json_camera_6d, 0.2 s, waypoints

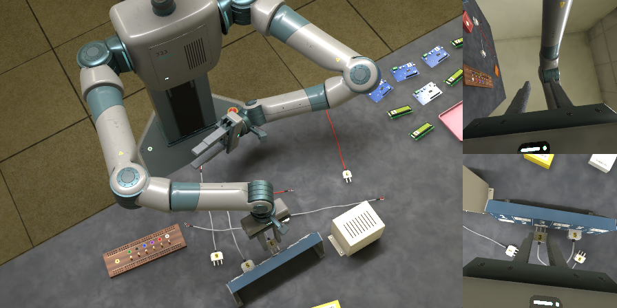R 116 258 1763, 16 57 81, -87 48 -16, 35. L -99 11 1714, -67 53 -52, 11 -62 -78, 52. Base. Camera 2573, -8 -44 -89
{"right": {"position": [0.116, 0.258, 1.763], "rotation": [0.474, 0.670, -0.571, -0.865, 0.475, -0.160], "gripper": 0.035}, "left": {"position": [-0.099, 0.011, 1.714], "rotation": [0.733, 0.581, -0.354, 0.113, -0.617, -0.779], "gripper": 0.052}, "base": [0.000, 0.000, 0.000]}

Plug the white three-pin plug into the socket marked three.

{"right": {"position": [0.120, 0.263, 1.762], "rotation": [0.473, 0.670, -0.572, -0.865, 0.475, -0.160], "gripper": 0.000}, "left": {"position": [-0.099, 0.011, 1.714], "rotation": [0.733, 0.581, -0.354, 0.112, -0.617, -0.779], "gripper": 0.052}, "base": [0.000, 0.000, 0.000]}
